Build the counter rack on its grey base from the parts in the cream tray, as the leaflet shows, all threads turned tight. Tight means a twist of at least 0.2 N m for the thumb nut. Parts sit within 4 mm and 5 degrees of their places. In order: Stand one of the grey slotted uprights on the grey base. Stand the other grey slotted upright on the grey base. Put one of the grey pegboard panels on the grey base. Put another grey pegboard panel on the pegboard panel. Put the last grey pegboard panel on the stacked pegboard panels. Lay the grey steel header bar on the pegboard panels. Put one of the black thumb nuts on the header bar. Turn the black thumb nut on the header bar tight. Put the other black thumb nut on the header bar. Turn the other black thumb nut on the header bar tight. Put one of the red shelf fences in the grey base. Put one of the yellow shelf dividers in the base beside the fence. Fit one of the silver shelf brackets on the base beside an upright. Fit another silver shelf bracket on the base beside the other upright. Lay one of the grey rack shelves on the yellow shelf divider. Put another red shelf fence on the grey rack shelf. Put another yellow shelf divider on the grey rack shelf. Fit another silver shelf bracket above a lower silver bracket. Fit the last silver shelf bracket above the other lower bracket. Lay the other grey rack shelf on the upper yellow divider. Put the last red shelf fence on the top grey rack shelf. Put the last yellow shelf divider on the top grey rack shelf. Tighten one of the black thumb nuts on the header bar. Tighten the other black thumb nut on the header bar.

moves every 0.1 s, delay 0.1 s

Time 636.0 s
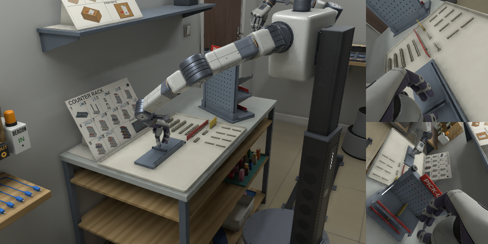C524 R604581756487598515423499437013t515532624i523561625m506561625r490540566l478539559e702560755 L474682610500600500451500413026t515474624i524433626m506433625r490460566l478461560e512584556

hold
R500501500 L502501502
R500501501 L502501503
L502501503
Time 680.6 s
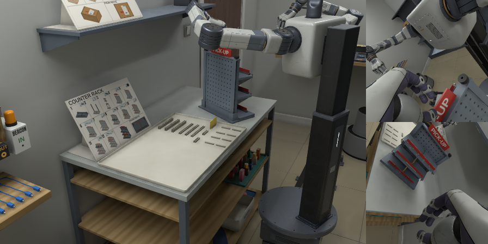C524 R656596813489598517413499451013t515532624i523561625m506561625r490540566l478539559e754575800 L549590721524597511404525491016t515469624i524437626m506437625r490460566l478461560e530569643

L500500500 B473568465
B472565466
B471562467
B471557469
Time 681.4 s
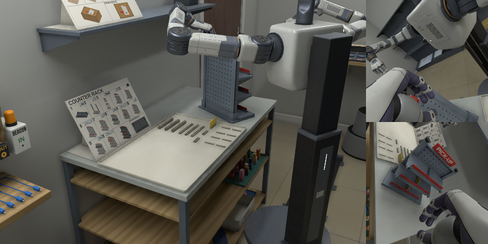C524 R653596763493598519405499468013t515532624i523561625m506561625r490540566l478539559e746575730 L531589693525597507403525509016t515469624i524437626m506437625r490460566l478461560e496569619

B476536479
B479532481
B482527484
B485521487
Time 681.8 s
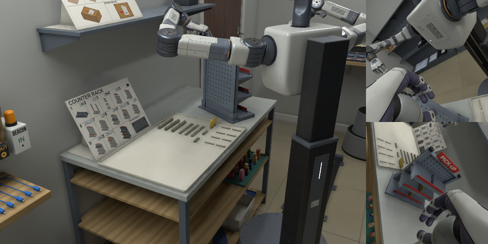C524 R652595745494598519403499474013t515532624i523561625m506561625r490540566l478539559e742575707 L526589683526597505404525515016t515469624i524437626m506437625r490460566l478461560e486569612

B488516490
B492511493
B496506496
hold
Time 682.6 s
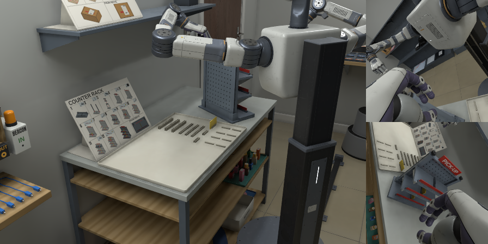C524 R652596739494598519403499477013t515532624i523561625m506561625r490540566l478539559e740575694 L524590680526597504405525518016t515469624i524437626m506437625r490460566l478461560e481569609

L503504499501501500500
L507511500502502500500
L513523501503504500500
L516534502505505500500
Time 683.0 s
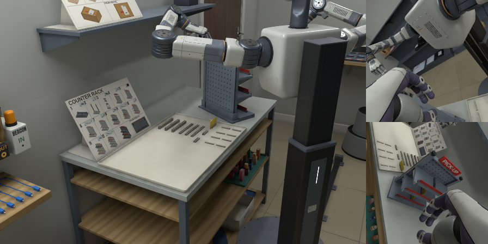C524 R652596738494598519403499477013t515532624i523561625m506561625r490540566l478539559e740575694 L525592680526596505405524520016t515469624i524437626m506437625r490460566l478461560e481570608

L518544502506506501500
L517551502506506502500e499511500
L515555501505506503500e499512501
L513557502505506503500e499512503
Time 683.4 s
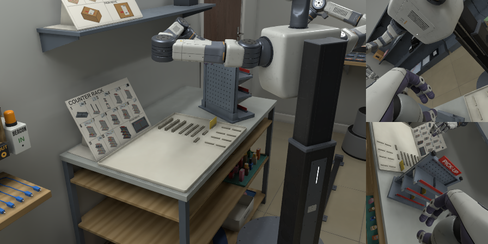C524 R652596738494598519403499477013t515532624i523561625m506561625r490540566l478539559e740575694 L532610681525596510407521529016t515469624i524437626m506437625r490460566l478461560e480575608

L510557502505506503500e500512506
L508558502505506503500
L507558502505505504500
L506557503505504504500
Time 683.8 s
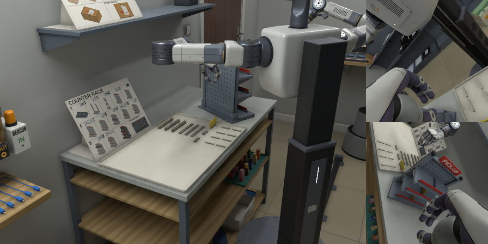C524 R652596738494598519403499477013t515532624i523561625m506561625r490540566l478539559e740575694 L536633681521597515409515538016t515469624i524437626m506437625r490460566l478461560e480579611

L505558503504504504500
L504557502504504504500e502514513
L503555502504504504500
L502551503503504504500
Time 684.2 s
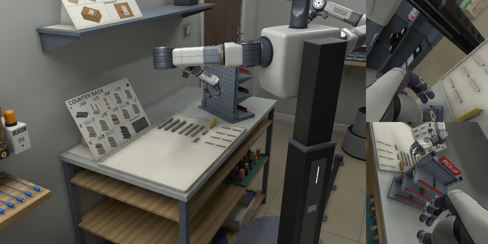C524 R652596738494598519403499477013t515532624i523561625m506561625r490540566l478539559e740575694 L538656683517597519410507544016t515469624i524437626m506437625r490460566l478461560e481586615

L501546502503504504500
L501540502502503503500
L501531502502502502500
L501524501502502502500e503507509
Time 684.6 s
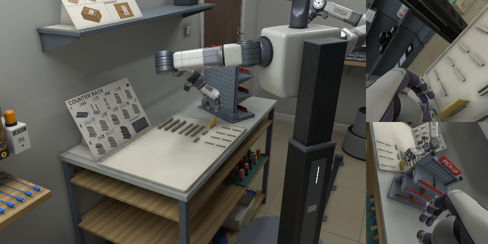C524 R652596738494598519403499477013t515532624i523561625m506561625r490540566l478539559e740575694 L538673684514597521412502548016t515469624i524437626m506437625r490460566l478461560e482593621

L501516501
L500510501
hold
hold
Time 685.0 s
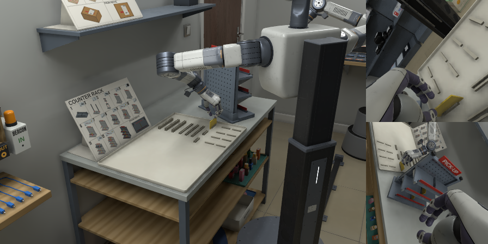C524 R652596738494598519403499477013t515532624i523561625m506561625r490540566l478539559e740575694 L538679684513597523413500549016t515469624i524437626m506437625r490460566l478461560e483595623

hold
L500503500
L500507500
L500512500
L500514501
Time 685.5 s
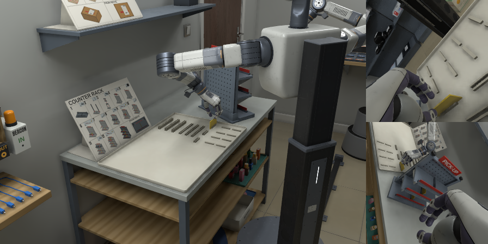C524 R652596738494598519403499477013t515532624i523561625m506561625r490540566l478539559e740575694 L538681684513597523413500549016t515469624i524437626m506437625r490460566l478461560e483596623

L500514501
L500512500
L500509500
L500506500
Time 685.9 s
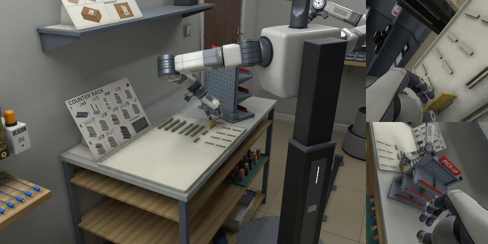C524 R652596738494598519403499477013t515532624i523561625m506561625r490540566l478539559e740575694 L538686684513597523413500549016t515469624i524437626m506437625r490460566l478461560e484599625

L500503500
hold
hold
Lt500495500i500506500m500505500
hold
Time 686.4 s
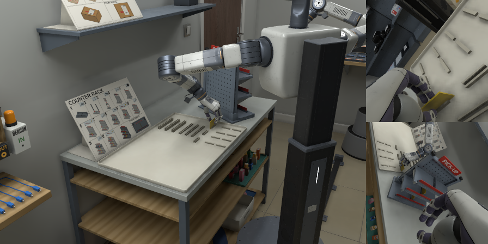C524 R652596738494598519403499477013t515532624i523561625m506561625r490540566l478539559e740575694 L538688684513597523413500549016t515469624i524437626m506437625r490460566l478461560e484600625

Lt500495500i500506500m500505500
Lt500495500i500506500m500505500
Lt500495500i500506500m500505500
Lt500495500m500505500
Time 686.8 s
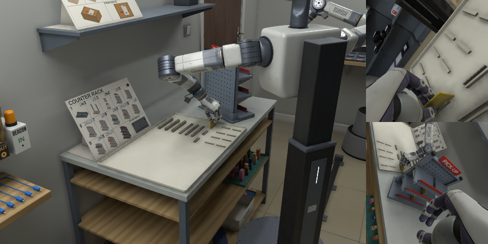C524 R652596738494598519403499477013t515532624i523561625m506561625r490540566l478539559e740575694 L538688684513597523413500549004t515463625i524444626m506443625r490460566l478461560e484600625

Lt500496498i499503498m500501499
Lt501488495i498506497m499504497r500500498l501500498
Lt502481492i497509496m499507496r500500497
Lt503480492i497510496m499508496l501500497
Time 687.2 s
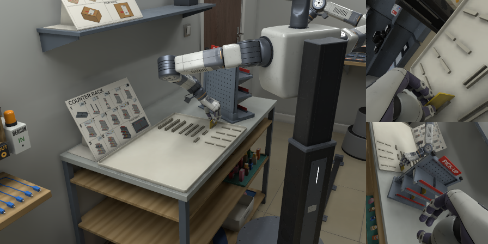C524 R652596738494598519403499477013t515532624i523561625m506561625r490540566l478539559e740575694 L538688684513597523413500549000t515460624i524447626m506446625r490460565l479461559e484600625

Li497511496r500500497
Lt503482493r500500497l501500497
Lr500500497
Lr500500497l500500498
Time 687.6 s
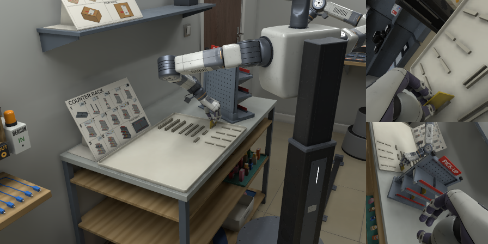C524 R652596738494598519403499477013t515532624i523561625m506561625r490540566l478539559e740575694 L538688684513597523413500549000t515460624i523447626m506446625r490460561l479461556e484600625

Lr500500497l500500498
hold
L500499500r499499498l500499498
L500496500
